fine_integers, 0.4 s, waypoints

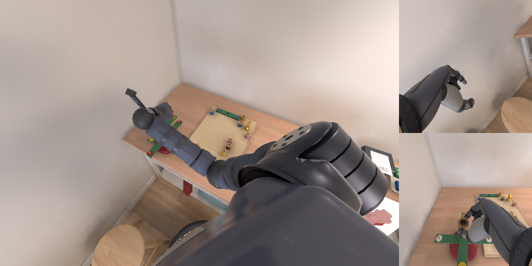R 606 -221 253, 58 3 -82, 6 -100 0, 13, tips 15 26 124, 15 63 125, 7 45 62, -10 42 56, -22 42 51. L 341 405 256, 26 0 -97, -97 0 -26, 26, tips 15 -18 124, 15 -75 126, 7 -44 74, -10 -40 66, -22 -39 60. Base. Head -40 54. Camera 106 -47 781, 45 -38 -81, -64 -77 0
60564,-22081,25268,-29771,-858,-9435,1348,1524,2591,12417,1509,6348,12548,672,4530,6241,-1002,4235,5593,-2195,4221,5067,34128,40538,25634,-20825,20822,-2817,2628,1508,-1835,12436,1462,-7549,12559,652,-4378,7433,-996,-3994,6579,-2168,-3887,5977,0,0,0,-6983,9417

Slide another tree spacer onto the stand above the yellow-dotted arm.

60544,-22076,20861,-29767,-862,-9440,0,1677,4039,12088,1712,4892,12057,669,4453,6312,-1051,4187,5654,-2158,4223,5054,34145,40511,25641,-20824,20825,-2815,2631,1498,-1854,12435,1452,-7523,12559,649,-4397,7376,-1001,-3987,6578,-2144,-3884,5977,-4,0,-4,-6963,9412
